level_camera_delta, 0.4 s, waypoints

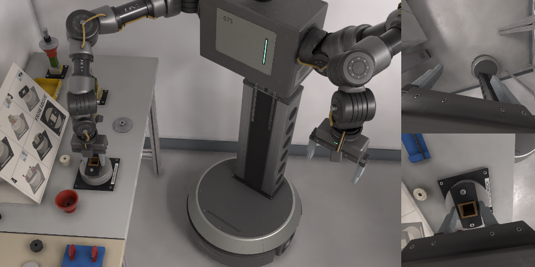R -364 1338 1031, 0 100 0, 100 0 -7, 48. L 322 950 719, 0 100 0, -80 0 60, 110. Camera 1413, 0 76 65, 100 0 0

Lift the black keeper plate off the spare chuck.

R500464501500500500490 L501500500
